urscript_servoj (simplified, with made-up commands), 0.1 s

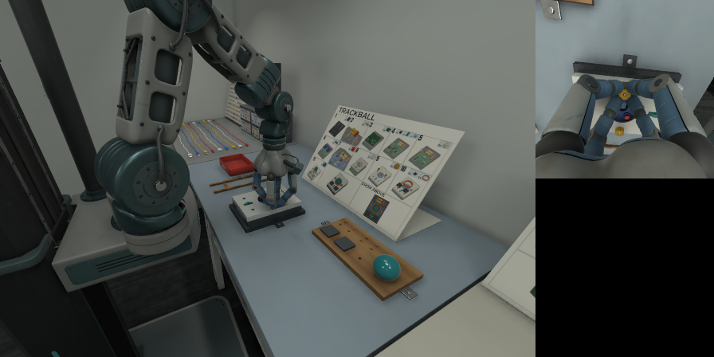R joints 81 -102 13 123 0 43 -121, 383 -48 863, 0 0 -100, -79 61 0, 14, tips 0 -16 158, 16 0 157, 0 17 158, -17 0 157. Torso joints 551. Base. Camera 122 -572 1224, 37 81 -45, 90 -43 -2
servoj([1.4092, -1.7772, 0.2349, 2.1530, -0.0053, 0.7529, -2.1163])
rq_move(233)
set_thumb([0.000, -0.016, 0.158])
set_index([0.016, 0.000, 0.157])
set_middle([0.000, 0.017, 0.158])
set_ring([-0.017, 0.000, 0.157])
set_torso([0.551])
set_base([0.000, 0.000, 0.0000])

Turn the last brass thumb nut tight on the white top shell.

servoj([1.4895, -1.8431, 0.2828, 2.0873, -0.0107, 0.7769, -1.6471])
rq_move(255)
set_thumb([0.000, -0.010, 0.155])
set_index([0.009, 0.000, 0.155])
set_middle([0.000, 0.009, 0.154])
set_ring([-0.010, 0.000, 0.154])
set_base([0.000, 0.000, 0.0004])
